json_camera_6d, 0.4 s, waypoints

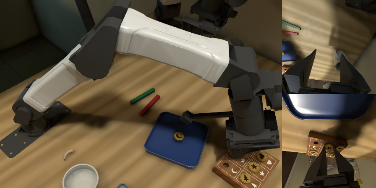R 221 134 624, 37 70 61, 20 -70 69, 24. L 151 -185 772, 1 66 75, 63 -59 51, 75. Camera 582, 0 -69 -72
{"right": {"position": [0.221, 0.134, 0.624], "rotation": [-0.909, 0.133, 0.395, 0.196, -0.701, 0.686], "gripper": 0.024}, "left": {"position": [0.151, -0.185, 0.772], "rotation": [-0.774, -0.469, 0.426, 0.633, -0.585, 0.506], "gripper": 0.075}}

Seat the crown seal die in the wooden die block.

{"right": {"position": [0.222, 0.134, 0.624], "rotation": [-0.909, 0.133, 0.395, 0.196, -0.700, 0.686], "gripper": 0.039}, "left": {"position": [0.151, -0.185, 0.771], "rotation": [-0.773, -0.469, 0.427, 0.634, -0.585, 0.506], "gripper": 0.075}}
